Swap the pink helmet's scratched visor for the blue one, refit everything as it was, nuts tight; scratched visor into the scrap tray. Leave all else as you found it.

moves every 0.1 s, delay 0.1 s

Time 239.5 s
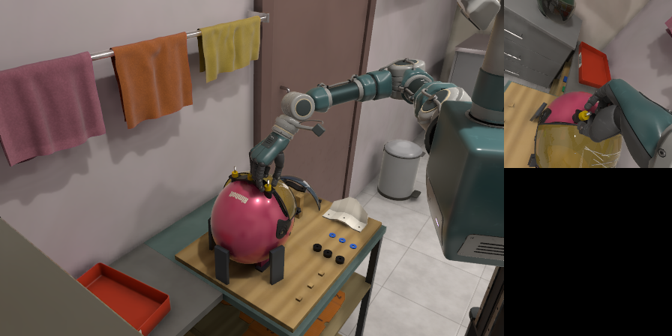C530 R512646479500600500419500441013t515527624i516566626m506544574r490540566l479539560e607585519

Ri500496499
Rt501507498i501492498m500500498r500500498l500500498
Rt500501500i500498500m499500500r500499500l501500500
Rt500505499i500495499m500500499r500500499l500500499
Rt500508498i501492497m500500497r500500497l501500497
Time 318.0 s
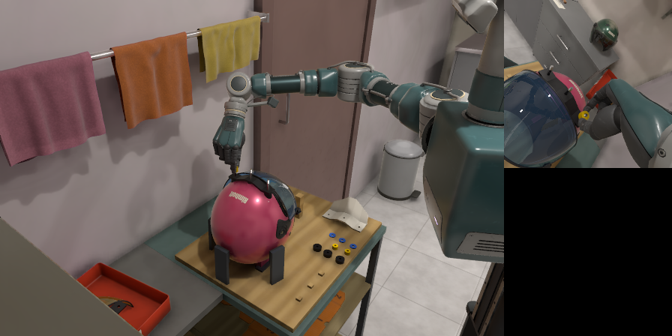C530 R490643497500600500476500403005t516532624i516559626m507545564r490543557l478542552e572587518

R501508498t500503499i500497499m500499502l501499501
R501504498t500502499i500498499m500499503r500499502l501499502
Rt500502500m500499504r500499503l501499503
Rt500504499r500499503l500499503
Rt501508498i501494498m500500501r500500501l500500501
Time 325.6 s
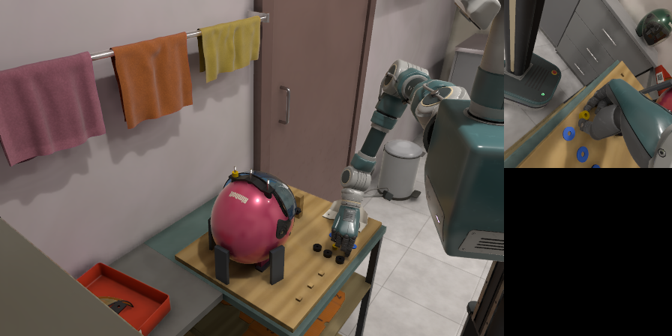C530 R577712490500600500468500405005t515532624i516561625m507543573r490540565l479539559e608588522

Rt501507498i501493498m500500497r500500497l501500497
Rt501508498r500500497l501500497
Rm500500497r500500497
Rm500500497r500500497l501500498
Ri501493498m500500497l500500498
Rm500500497r500500497l500500498
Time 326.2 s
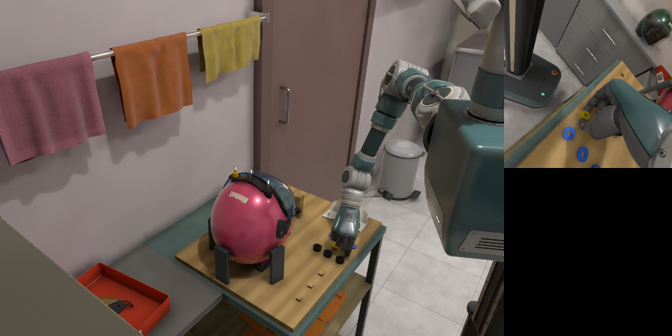C530 R577712490500600500468500405004t515533624i516560625m506544570r490540562l479539556e608588522

Rm500500497r500501497l500500498
R500498499
R500492499m500500497r500501498l500501498
R500483499
R498468498
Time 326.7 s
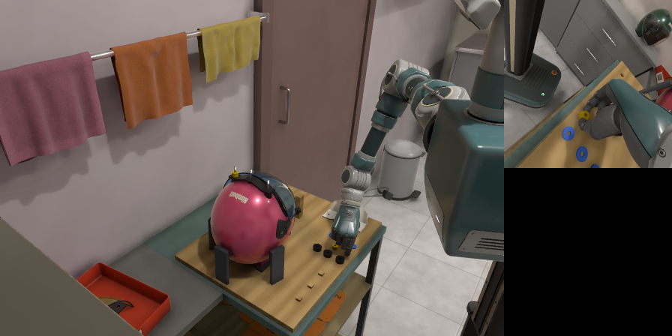C530 R577711490500600500468500405004t515533624i516560625m506544565r490541558l479540553e608587522

R494456496500499500500m500501499r500501499l500501499
R487449493500497500500
R482448491500495500500
R478448491500494499500r499501499l500501499
R477449490500494499500
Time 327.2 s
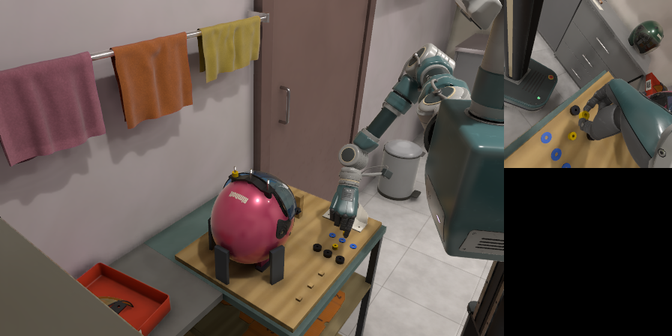C530 R572690488499600500471500404005t515533624i516560625m506545563r490542557l478541551e622576520

R477449490500494500500
R477449490500494500500
R477448490500494500500
R477449489500494500500
R476449489500494500500
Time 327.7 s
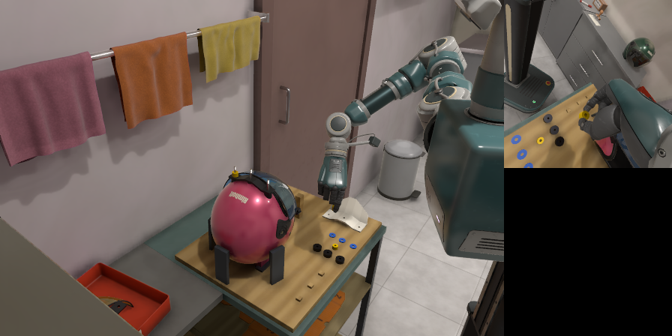C530 R560663484500600501482501402005t515533624i516560625m506545563r490542556l478542551e628572518

R474451489499493500500
R469454489499491500500
R464457490500490500500
R458463490500488500500
R453469490500487499500
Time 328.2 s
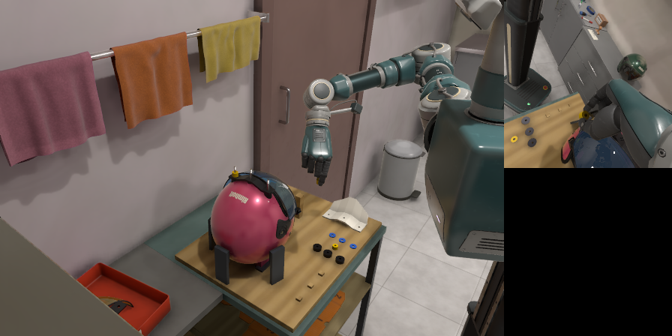C530 R545639479499600501496501400005t515533624i516560625m506545563r490542556l478542551e619576521

R449477492500485499500
R447482497500484500500
R448488507500483500500
R450491516500482501500e439505489
R454495522501483501500
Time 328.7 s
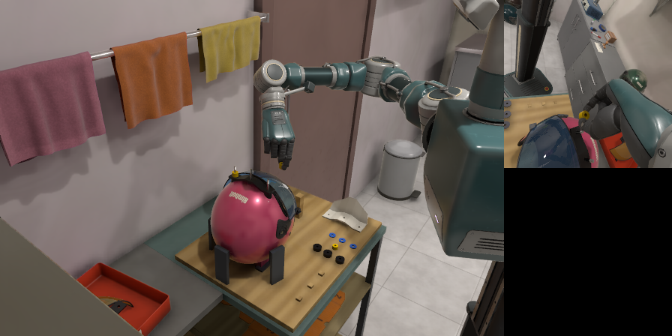C530 R519628478500600500522500402005t515533624i516560625m506545563r490542556l478542551e586586522

R459496523501485501500
R474503516501489500500
R487508509
R497508503501498501500
R501504501
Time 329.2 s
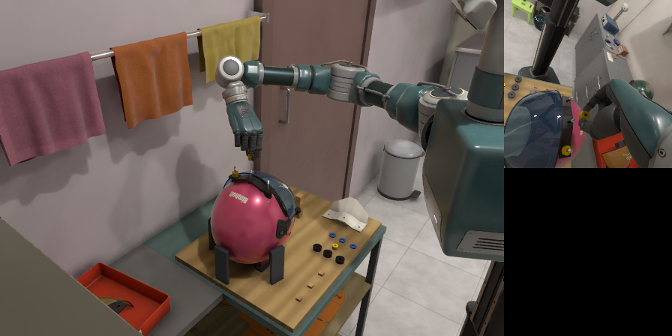C530 R501628488501600499543499410005t515533624i516560625m506545563r490542556l478542551e566587516

R501501499
hold
hold
hold
hold
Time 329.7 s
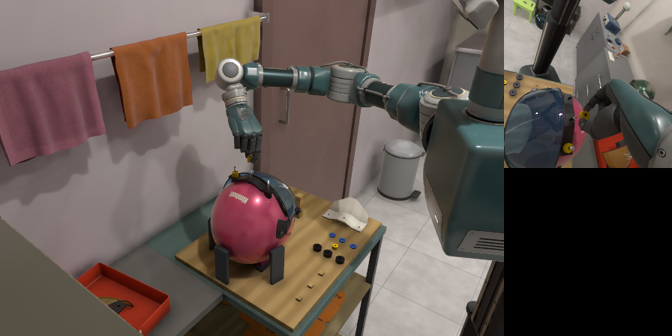C530 R501629488500600500544500410005t515533624i516560625m506545563r490542556l478542551e566587516

hold
R502499499
hold
hold
R502500498
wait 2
R502505499
R502512499
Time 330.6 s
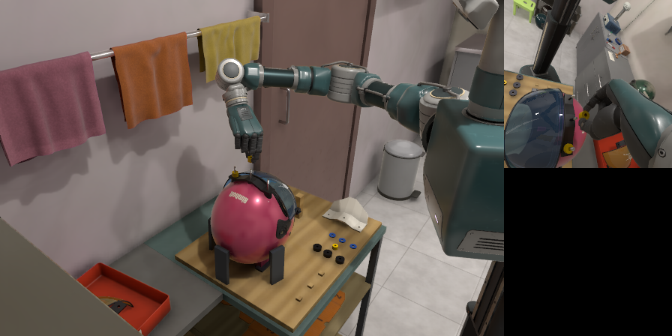C530 R501629488500600500544500410005t515533624i516560625m506545563r490542556l478542551e566587516

R502515499
R502513499
R501509498
R501506498
R501503498
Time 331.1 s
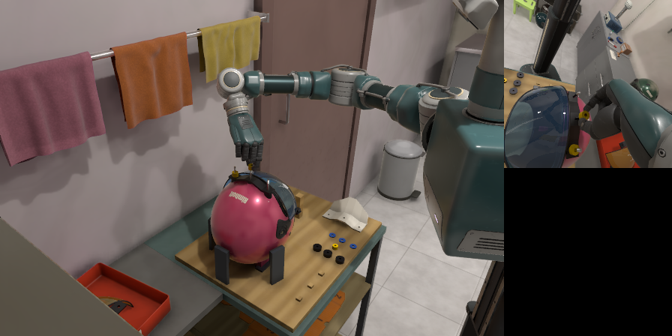C530 R501636488500600500544500410005t515533624i516560625m506545563r490542556l478542551e567590516

R501501499
hold
hold
R501503499
R501507499
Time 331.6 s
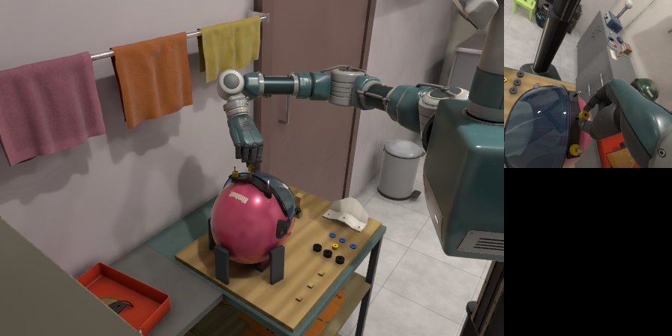C530 R501636488500600500544500410005t515533624i516560625m506545563r490542556l478542551e567590516

R501512498
R501513498
R501511498
R501508499
hold
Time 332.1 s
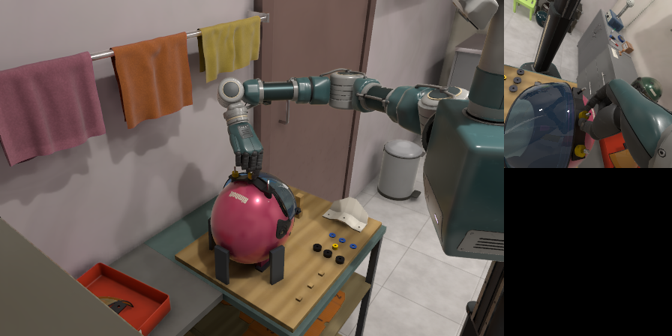C530 R501642488500600500544500410005t515533624i516560625m506545563r490542556l478542551e567592516

hold
hold
Rt501504499i500497499
Rt499500500i500499500
Rt500499500i500501500
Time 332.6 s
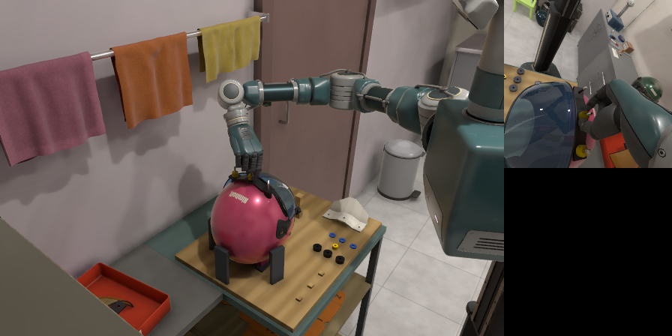C530 R501643488500600500544500410005t516532624i516560625m506545563r490542556l478542551e567592515

Rt500498500i500501500
Rt500498500i500502500
Rt500497500i500503500
Ri500504500m500500502r500499502l500499501
Rt500498500r500499504l501498504
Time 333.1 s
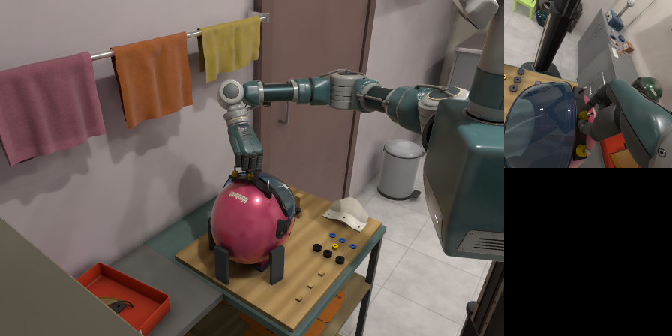C530 R501643488500600500544500410010t515529624i516564625m506545563r490542556l478542551e567592515

Rt500498500i499503500m500499507l501497504
Rm500498508r500499506l501499505
Rm500498505
Rm500500503r500499505l501500503
R501495498r500500502l500500502
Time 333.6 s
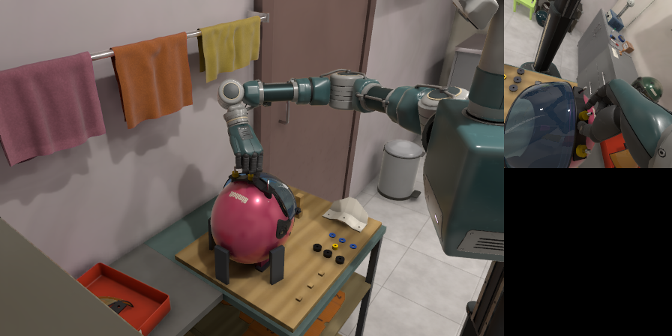C530 R501643488500600500544500410013t515527624i515568625m507542572r490540563l478539557e567592515

R501489498m500501502r500500502l500500502
R501479498
R502470498e498489501
R511470492500504500500e508489505
R526479482500510500500e527491511
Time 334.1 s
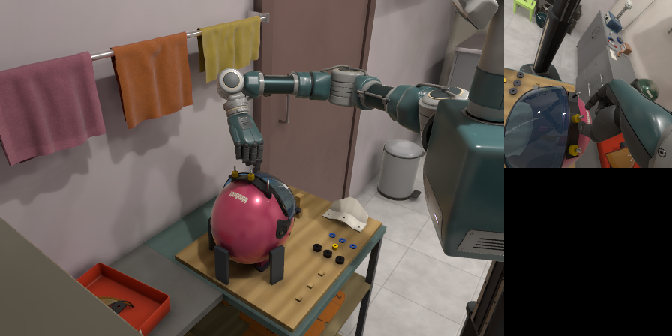C530 R502634488500600500544500410014t515527624i515568625m507543573r490540566l478539559e567590516

R540490474500515500500e543493515
R548496472500517500500
R552502477499518500500
R553508486499518500500
R553516497499517499500
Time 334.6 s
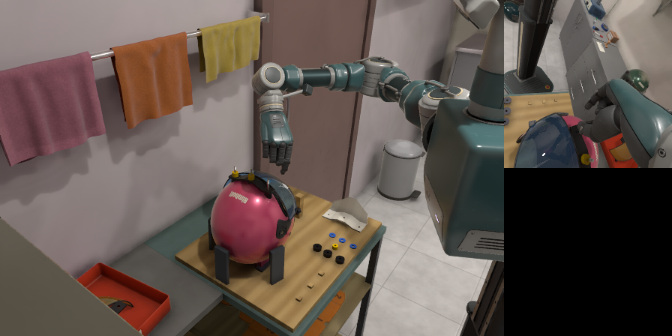C530 R523630477499600501518501402014t515527624i515568625m507543573r490540566l478539559e588585522

R552522505499515499500
R547529510499514500500
R541535512500512500500e549483492
R535541513500511500500e537487491
R528546513500509500500e522491493
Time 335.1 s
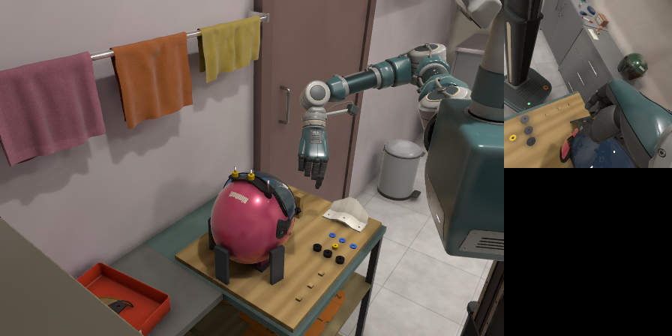C530 R547644481500600500493500400014t515527624i515568625m507543573r490540566l478539559e619576521

R523549514500507500500
R519550515500506500500
R517550515500506500500
R518552514500506500500
R517552514501506500500
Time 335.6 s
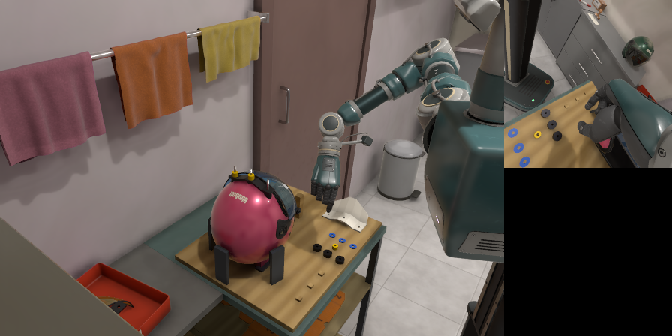C530 R558670489500600500480500402014t515527624i515568625m507543573r490540566l478539559e624573519

R517551515501506500500
R517549514500506500500
R517548513500506500500
R514540511501505501500
R510528508501504501500
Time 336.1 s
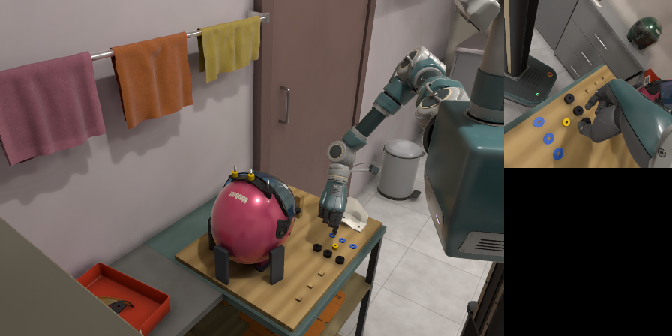C530 R567696496501600500470500405014t515527624i515568625m507543573r490540566l478539559e616580522

R505515504
R502505500
hold
hold
hold
hold
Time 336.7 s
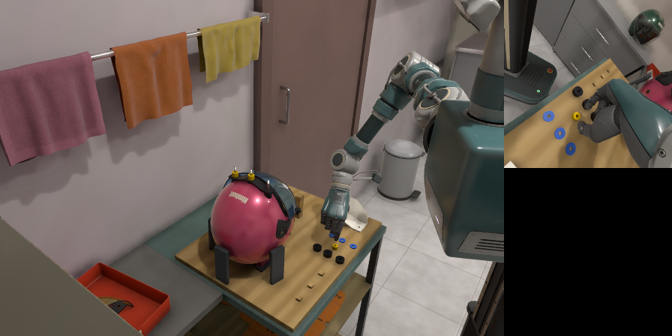C530 R569702498500600500467500405014t515527624i515568625m507543573r490540566l478539559e613583522

R499499499
hold
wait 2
R499504497
R499510495
R499518494
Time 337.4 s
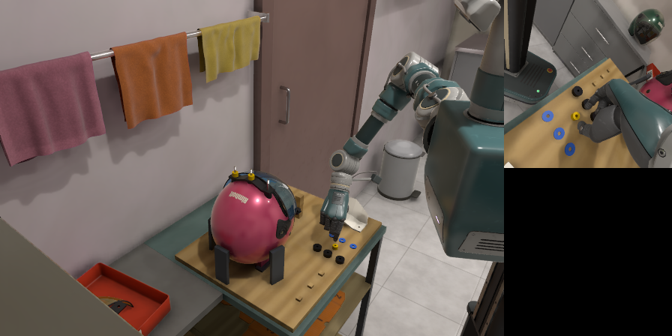C530 R568703498500600500467500405014t515527624i515568625m507543573r490540566l478539559e613583522

R500522496
R500520497
R500514498
R501507498
hold
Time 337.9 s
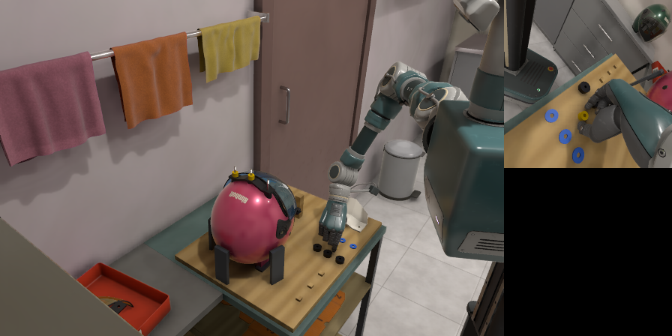C530 R568712496500600500467500405014t515527624i515568625m507543573r490540566l478539559e606590522

R500499499
hold
Rt500501500i500498500
Rt500504500i500495500
hold
Ri500495500
Rt500503500
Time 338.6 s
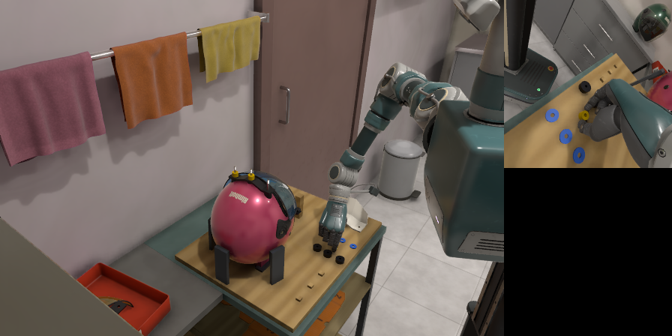C530 R568712496500600500467500405009t515530624i515564625m507543574r490540566l478539559e606590522

Ri500496499r500500499
Rt500500501i500499500r501500500
Rt500501500i500497500
Rt501506498i501494498m500500499r500500499l501500499
Ri501492498m500500497r499500497l501500497
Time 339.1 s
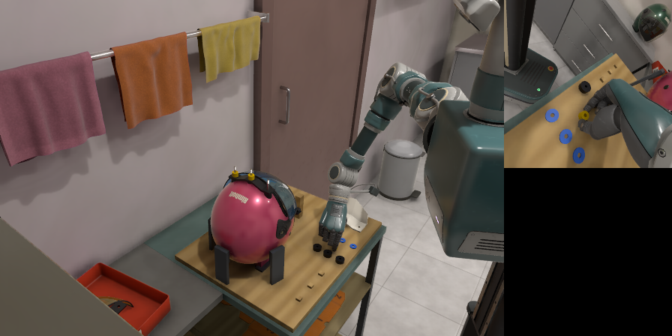C530 R568712496500600500467500405007t515531625i515561626m507543574r491540566l478539559e606590522

Rt500504499i501495499
Rt500507498i501493498m500500497r500500497l500500497
Rm500500497r500500497
Rt501506499i501495498m500500497l500500498
Rt501505499i501496499m500500497r500501498l500501498
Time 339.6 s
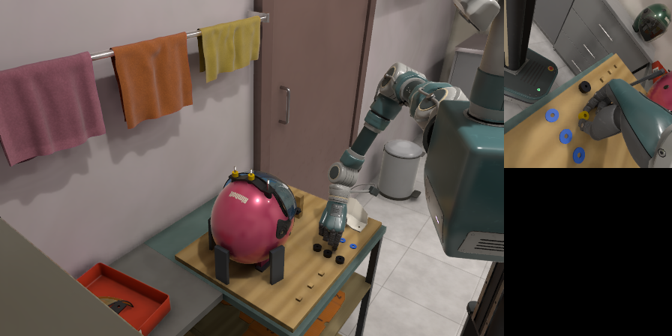C530 R568712496500600500467500405005t515532624i516559625m507544570r490540562l479539556e606590522

R501498499
R501492499
R500483499t500504499i500496499r500501500
R498468498t500503499i500497499m500500501l501500501
R496456495500501500500t500502499i500498499m500500502r500500501
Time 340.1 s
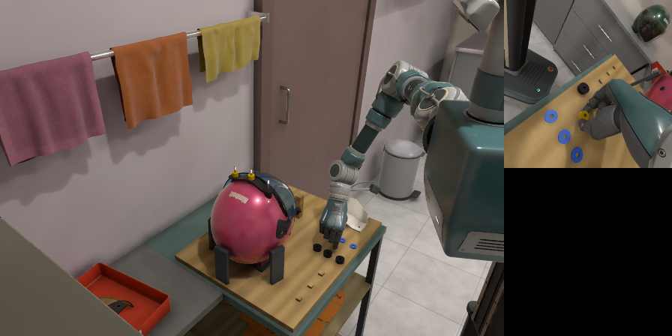C530 R568709497500600500467500405005t515531624i516560625m507544567r490541560l478540554e608588522

R492449491500503500500t500502500m500500503r500499502l500499502
R488448487500504500500t500503499i500497499
R484447485500505500500t501507498i501493498m499500500e527482493
R483447485499505499500t501509498i501492498m500500497r500501498l500501498e523483493
R483448485499505499500m500500497r500500497l501501498e521485493
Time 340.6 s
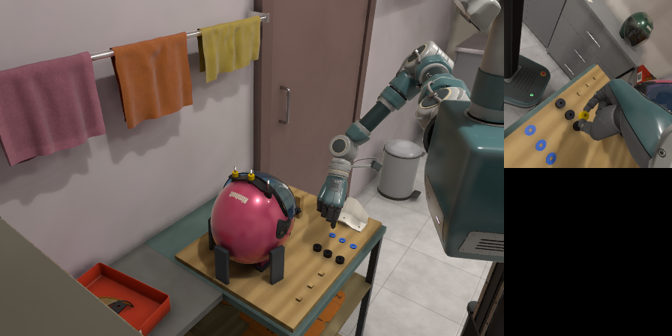C530 R563684492499600501463500407005t515532624i516560625m507544569r490540562l478539556e622575520

R485449485500505499500m500500497r500500497l501501498
R484448484500505500500t501506499i501493498m500500497r500501497l500501498
R483447484499504500500t501504499i501495498m500501498r499501499
R482449484499505500500t501503499i501496499m500501500l500500501
R479450485500506500500t500503499i500498499m500500502r500500502
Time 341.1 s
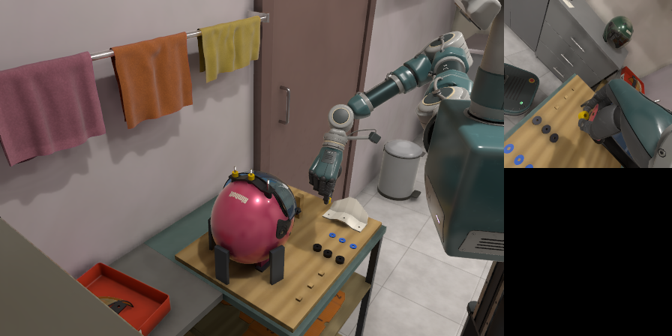C530 R554657485500600500455500411005t515532624i516559625m507544565r490542558l478541552e631568516

R474453486500507500500t500502500i500498500m500499504r500500503l501499502
R467457486499508500500r500499503l501499502
R460464487499509500500t500503499i500496499m500500503
R454471488499511500500t500503499i500497499l500500501
R450479492500514500500t500502499i500498499r500500501l500500501
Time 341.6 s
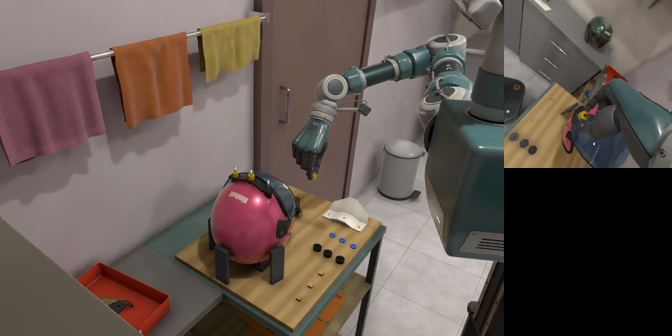C530 R539635479500600500444500417006t515531625i516560626m507543569r490541561l479540555e627570518

R450486495500516500500m500500501l500500501
R455493501500518500500t500501500i500499500m500500501r500500502
R463499504500518501500t500504499i500497499r500500501l501500501
R477506505500513501500t501506499i501494499m500500499r500500499l501500500
R490510502500507501500t501505499i501495499m500500498l500500499
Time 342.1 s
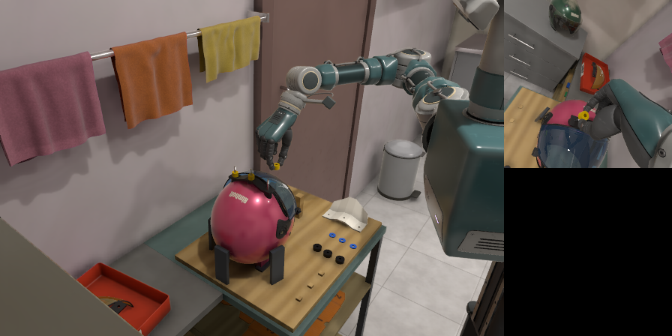C530 R515629478500600500423500436006t515531624i516560626m507544570r490541563l479540557e608580523

R498508500500503500500t500503499r500500498
R500504499i500497499
Rt500502500i500498499m499500501r500501500
Rt500502500r500500501l501500501
Rm500500502r500500502
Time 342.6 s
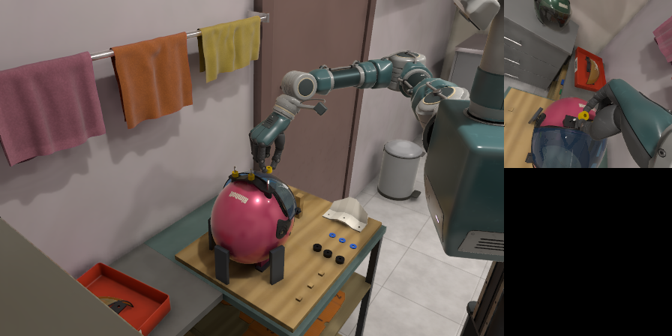C530 R512632479500600500419500441006t515531624i516559626m507544569r490541561l478540556e606581523

Rt500502500i500499500
Rm500500502l500500501
Rr500500501
R502500498t500501499
Rm500500501l500500501
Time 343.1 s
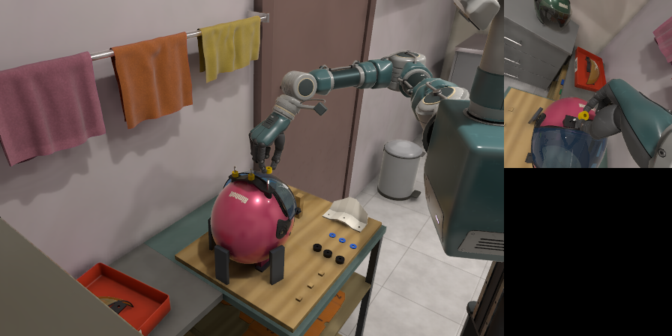C530 R512632479500600500419500441006t515531625i515560626m506544572r490541563l479540557e606581523

Rr500500501
hold
hold
R500506499
R500512499
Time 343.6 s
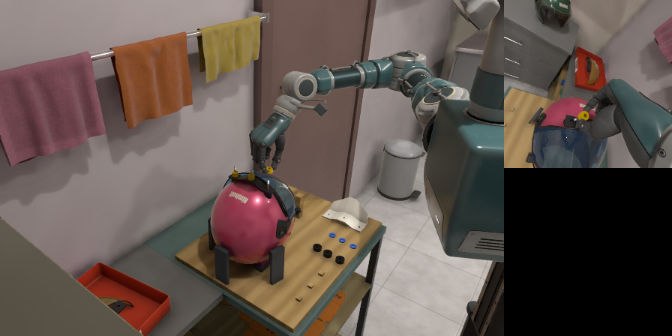C530 R512632479500600500419500441007t515530624i516560626m506544572r490541564l478540558e607581523

R500514499
R500512499t500502500
R500510499
R501507499
hold
